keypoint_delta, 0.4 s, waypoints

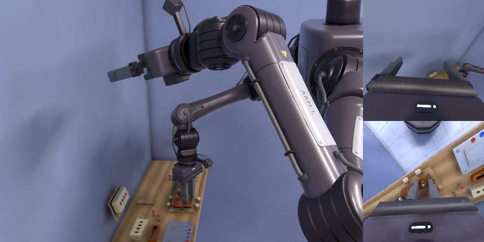R 1 695 1295, 0 100 0, -59 0 -81, 25. L -92 163 831, -71 29 64, 66 -5 75, 110. Base. Camera 1592, -1 31 95, 100 3 0

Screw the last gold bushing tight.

R500501501482499507517499492 L500500500500500500500500500 B500500500
